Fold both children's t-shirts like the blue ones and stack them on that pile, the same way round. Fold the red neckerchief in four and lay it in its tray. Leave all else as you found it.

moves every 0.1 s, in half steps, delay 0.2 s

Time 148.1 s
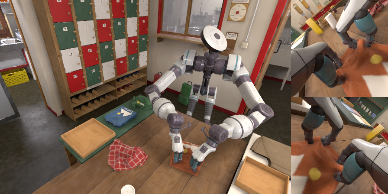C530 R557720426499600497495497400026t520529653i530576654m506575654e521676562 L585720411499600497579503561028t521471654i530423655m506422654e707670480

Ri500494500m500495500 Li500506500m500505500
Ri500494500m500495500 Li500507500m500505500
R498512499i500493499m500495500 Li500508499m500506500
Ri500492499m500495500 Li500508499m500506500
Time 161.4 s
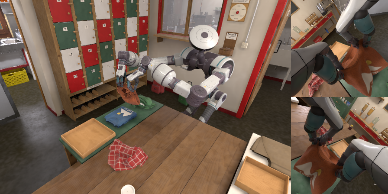C530 R454657562498600497474497404003t520538653i527563655m505560654e499652684 L478657542498600497591503542000t521459653i529439654m506442653e591640489

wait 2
L501500498
R498504499 L499504497
R497510497 L498510495
R493518491 L494518489e503504497
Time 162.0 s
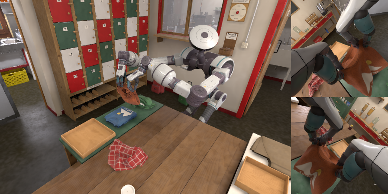C530 R454657562498600497474497404003t520538653i527563655m505560654e499652684 L478657542498600497591503542000t521459653i529439654m506442653e591640489

R491526485 L492526483e507506494
R488534482 L489532480
R487538479 L487538479
R485538478 L487538479
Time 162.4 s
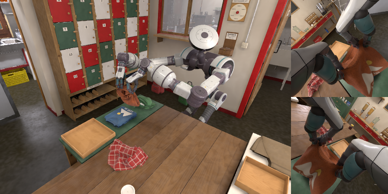C530 R453661560498600497474497404003t520538653i527563655m505560654e499654683 L477661540498600497591503542000t521459653i529439654m506442653e592641488

R485538478500498500500 L487538479
R485538480 L485538478500498500500
R483536479 L483538478
R481536479 L483538479e504512500
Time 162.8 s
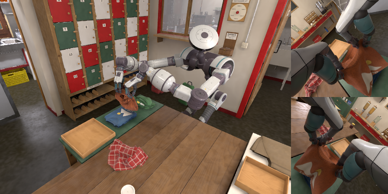C530 R450669555499600497475497403003t520538653i527563655m505560654e499657679 L474669535498600497591503542000t521459653i529439654m506442653e593645488

R481536479 L481538479
R483536479 L482536477
R481538479 L482538477
R481538479 L480536476
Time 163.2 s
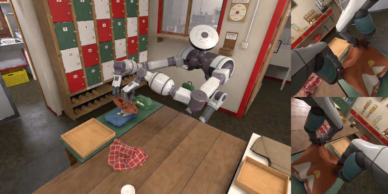C530 R446676551499600497475497403003t520538653i527563655m505560654e499659674 L471676531498600498590503543000t521459653i529439654m506442653e593648488

R481536479 L481536479
R481534479e501506478 L481536479
R481534479e501504478 L481536479
R479534478e501506477 L480536476
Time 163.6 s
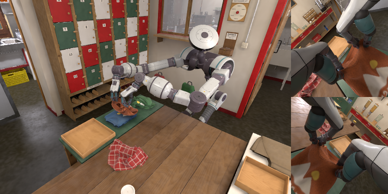C530 R443684547499600497474497403003t520538653i527563655m505560654e500662669 L467684527499600498590502543000t521459653i529439654m506442653e593652489

R480536476 L480536476
R480536476 L480536476e498510506
R481536479 L481536479e498508506
R483536479 L483536479e498510506
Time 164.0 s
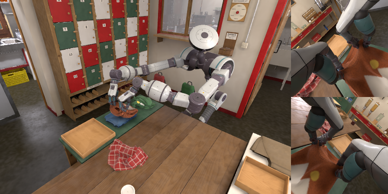C530 R438692541499600497475497403003t520538653i527563655m505560654e500663663 L462692521499600498590502543000t521459653i529439654m506442653e593655490

R482538481 L483540479e499516506
R485538480 L483538479e499516508
R486538483 L484540482e499516508
R487536486 L487536486e499514506
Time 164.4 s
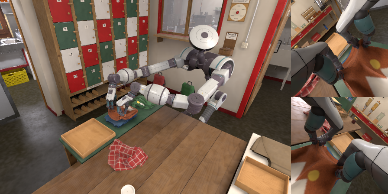C530 R434700537499600497475497403003t520538653i527563655m505560654e501665657 L458700517498600498590502543000t521459653i529439654m506442653e592657492

R488532488 L488532486
R491522492 L491522490
R494512493 L494516493
R499506497
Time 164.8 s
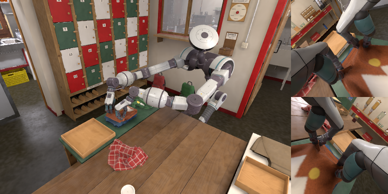C530 R431707534499600497474497403003t520538653i527563655m505560654e502667652 L455707514498600498590502543000t521459653i529439654m506442653e591660493

hold
hold
hold
R498502499
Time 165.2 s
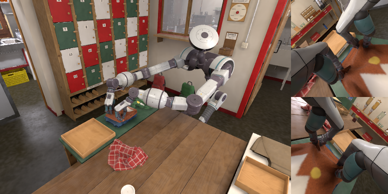C530 R431708533498600497474497403003t520538653i527563655m505560654e503667651 L455708513498600497590503543000t521459653i529439654m506442653e591661494

Rt503519495i502488496m501497498 L499502497t502485495i500509496m500500499
R497500497t502505498i502506500m501512500 L497502497t501499499i501489502m500485502
R498500495t501490500i502523500m500521501 L494502498t500513500i500474501m500476502
R498500495t501486500i501528499m501525500 L494500498t500518501i500471500m500473501
R498500495t500483501i500526498 L494500498t499520501i500477499
R500500496t500489500i500512499m501513499 Lt500515500m500487500
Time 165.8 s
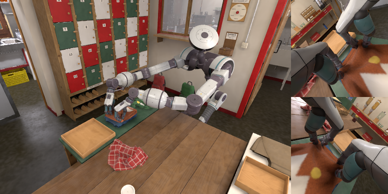C530 R431708533498600497474497403007t521539653i529566655m505567654e503667650 L454708513498600497590503543002t522457652i530435655m506435654e590661494

R501500494t500493500i500503500m500506500 L496500500t500506500i500497500m500494500
R500500496t500496500 L496498500t500499500
R498500495 L494498499
R498500495t500499500 L494500498
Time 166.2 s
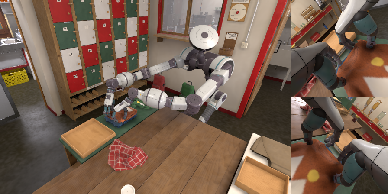C530 R431708532498600497474497403049t521523653i530593654m506590654e503667649 L454709512498600497590503543050t521479653i530408655m506410655e590661495

Rt500501500
R500500496t500503500 L497500497
R498500495t500504500 L494500498
R498500495 Lt500499500
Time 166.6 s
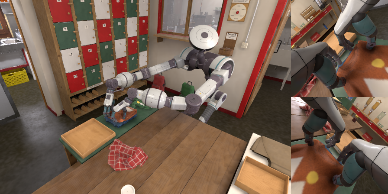C530 R430708531498600497474497403052t521520653i530592654m506592654e503667647 L452708512498600497590503543048t521477653i530408655m506409654e589660495

R499500497t500503500 L498500499
hold
Rt500502500
hold
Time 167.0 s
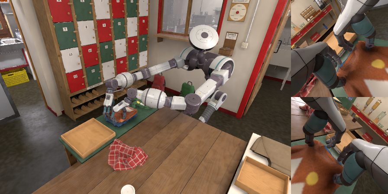C530 R430708530498600497474497403048t521523653i530592654m506592654e503666646 L452708512498600497590503543048t521476653i530408655m506409654e589660496

Lt500499501
R500500500 Lt500499500
R500496500 L500496500
R500490500 L500490500
R500480500 L500480500
R500474500 L500474500
R500468500t500499500 L500468500t500501500
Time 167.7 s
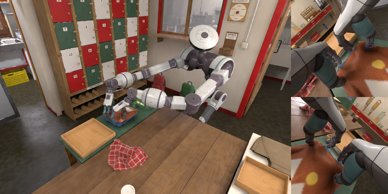C530 R430707530498600497474497403047t521524653i530592654m506592654e503666646 L452707512498600497590503543047t521475653i530408655m506409654e589660496

R500466500 L500468500e498480495
R500466500 L500468500e498478495
R500470500 L500470500
R500472500500502500500 L500472500
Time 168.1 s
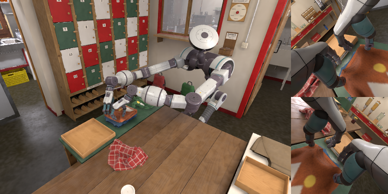C530 R430701530498600497474497403047t521524653i530592654m506592654e502664647 L452701512498600497590503543047t521476653i530408655m506409654e588657495

R502476501500504500500 L500476500500502500500
R503478503500506500500 L504476502
R504478506500508500500 L507478503
R506478511500508500500 L512478503501502498500
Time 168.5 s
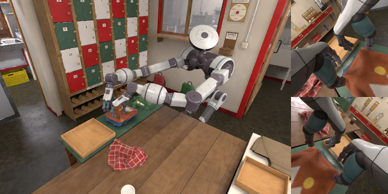C530 R430696530498600497473497404048t521524653i530592654m506592654e501661647 L452696512498600497590503543047t521476653i530408655m506409654e588654494

R509478515501508498500 L514478504
R509480519501508498500e494490528 L517478505502502501500
R513480521500508500500 L521478507502502501500
R515478526502508501500 L526478505501502498500
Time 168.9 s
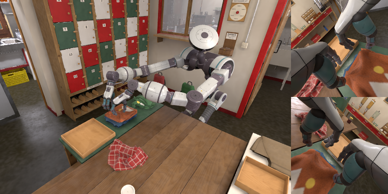C530 R431690532498600497467497406048t521524653i530592654m506592654e500660651 L454690512498600498591502542047t521476653i530408655m506409654e589652493

R518480529501508498500 L529478508
R518480534501508498500 L531480509501502498500
R519482537501508498500 L535482511e525494478
R523480538501508498500 L538482512500502500500e526492476
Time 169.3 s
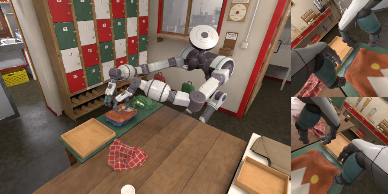C530 R435686537498600498462497408048t521524653i530592654m506592654e499659658 L459686514498600498592502540047t521476653i530408655m506409654e593651489

R526482542501508498500 L543482512501502498500e527494477
R526480546500508500500 L545484513501502498500e527496479
R526482550500508500500 L546484513501502498500
R530484552501508498500 L552484516501502498500
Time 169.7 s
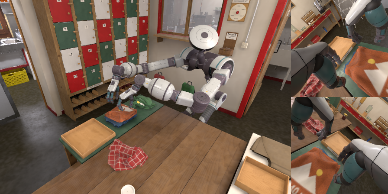C530 R439682546499600498456498410048t521524653i530592654m506592654e499660668 L467682516498600498592502539047t521476653i530408655m506409654e598650485

R533486555502508496500 L554484517503502499500
R534484558501508498500 L556486517
R535486561501508498500 L558486516501502498500e532492477
R536488563501508498500e510490568 L562486518501504498500
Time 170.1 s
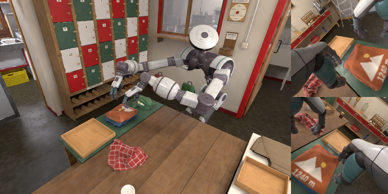C530 R446678557498600498451498413048t521524653i530592654m506592654e500660681 L478679520498600499593502538047t521476653i530408655m506409654e605651480

R537488566503508499500 L566486520
R540488569503508499500 L567488520502502496500
R542490570502508496500 L569490521502502496500
R542492575502510496500 L572492520
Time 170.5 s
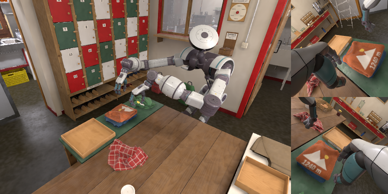C530 R453676570498600499445498416048t521524653i530592654m506592654e503659696 L491676524498600499593502536047t521476653i530408655m506409654e613650474

R543492577501510498500 L576494522501502498500e542498479
R546494581501508498500 L577494522e542494479
R547496579501506498500 L577494522501502498500
R541496572501506498500 L571496522502502496500
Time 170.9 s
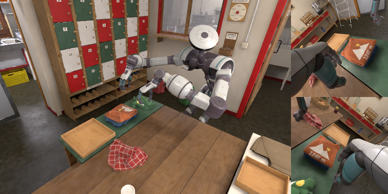C530 R461674584499600499440499420048t521524653i530592654m506592654e508657712 L504674527498600499594502535047t521476653i530408655m506409654e621651470

R535498561502506496500e531470565 L559498519502502496500
R523500543502504496500e522476544 L541500511
R513500525501502498500 L523500508
R504502511 L510500502
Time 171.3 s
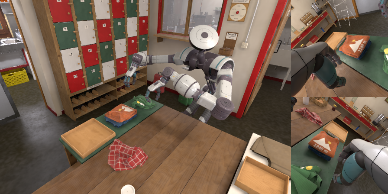C530 R471673601499600499436499423048t521524653i530592654m506592654e515653729 L521673533499600500594501534047t521476653i530408655m506409654e629651467

hold
hold
R500500500
R499500497t500502500i500499500m500499500 L496500500i500501500
